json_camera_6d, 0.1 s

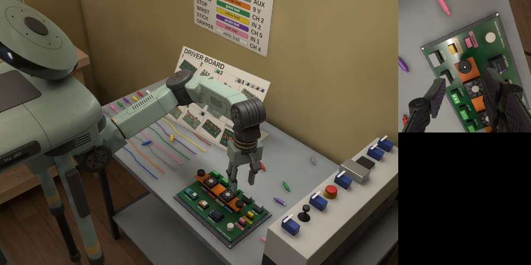R 125 142 1135, 1 77 63, -95 20 -23, 46. Base. Camera 995, 0 -77 -63
{"arm": {"position": [0.125, 0.142, 1.135], "rotation": [0.301, 0.601, -0.740, -0.953, 0.197, -0.228], "gripper": 0.046}, "base": [0.000, 0.000, 0.000]}

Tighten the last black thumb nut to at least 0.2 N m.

{"arm": {"position": [0.125, 0.125, 1.121], "rotation": [0.301, 0.603, -0.739, -0.953, 0.197, -0.229], "gripper": 0.070}, "base": [0.000, 0.000, 0.000]}
